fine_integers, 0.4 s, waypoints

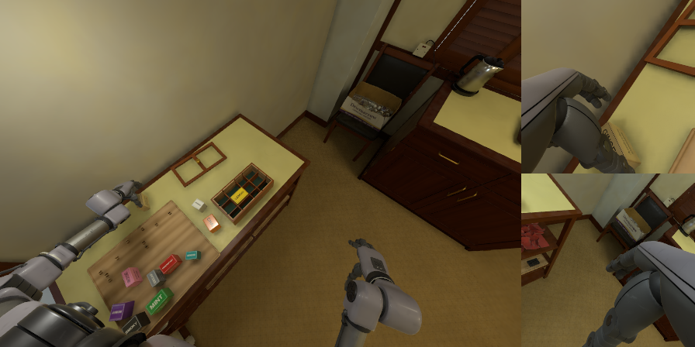R 350 -270 1103, 0 0 -100, 100 0 0, 96, tips 15 -12 123, 26 105 124, 5 106 125, -16 106 122, -40 102 103. L 312 680 981, 0 -1 -100, -76 -65 1, 92, tips 14 6 125, 25 -100 125, 5 -100 126, -11 -40 66, -27 -38 59. Base. Camera 221 22 1783, 44 16 -88, 34 -94 0
34988,-26974,110272,-22191,-22204,-9,9600,1502,-1202,12307,2592,10544,12443,500,10621,12530,-1610,10620,12174,-3973,10203,10318,31189,68013,98106,28517,-13040,-9,9187,1447,641,12463,2543,-10046,12526,500,-10045,12551,-1133,-4022,6560,-2704,-3759,5933,0,0,0

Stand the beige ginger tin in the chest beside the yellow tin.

34997,-26999,110279,-22234,-22188,22,9600,1500,-1194,12310,2591,10539,12445,500,10616,12531,-1610,10615,12175,-3972,10200,10320,29511,72040,95264,29208,-11651,-5,9173,1459,630,12467,2505,-10046,12527,500,-10062,12550,-1141,-4021,6570,-2707,-3765,5934,-9,-22,2
